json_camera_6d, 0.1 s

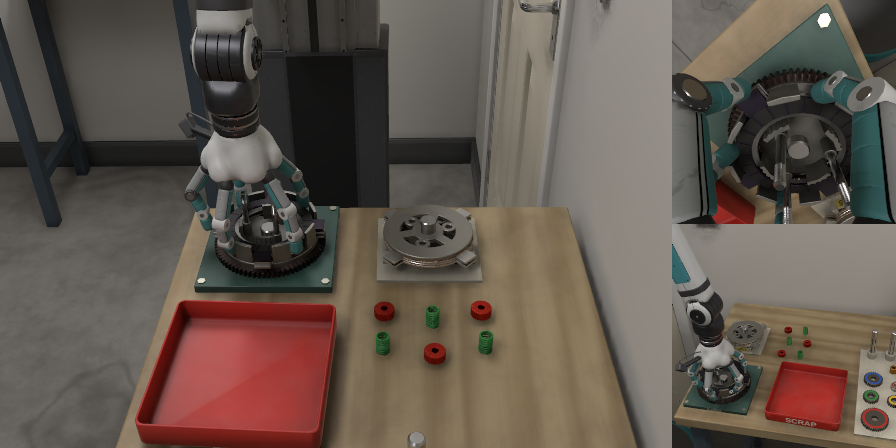R -118 -4 1125, 5 80 59, 100 -1 -8, 135, tips 0 -58 146, 50 -19 146, 51 68 147, -51 68 147, -50 -18 146. Base. Camera 1562, -5 -80 -59
{"arm": {"position": [-0.118, -0.004, 1.125], "rotation": [0.060, -0.597, 0.800, 0.997, -0.005, -0.078], "gripper": 0.135, "thumb": [0.000, -0.058, 0.146], "index": [0.050, -0.019, 0.146], "middle": [0.051, 0.068, 0.147], "ring": [-0.051, 0.068, 0.147], "little": [-0.050, -0.018, 0.146]}, "base": [0.000, 0.000, 0.000]}

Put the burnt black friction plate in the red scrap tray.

{"arm": {"position": [-0.119, -0.005, 1.123], "rotation": [0.061, -0.597, 0.800, 0.997, -0.004, -0.079], "gripper": 0.120, "thumb": [0.000, -0.052, 0.146], "index": [0.032, -0.009, 0.142], "middle": [0.036, 0.052, 0.151], "ring": [-0.036, 0.051, 0.151], "little": [-0.032, -0.010, 0.142]}, "base": [0.000, 0.000, 0.000]}
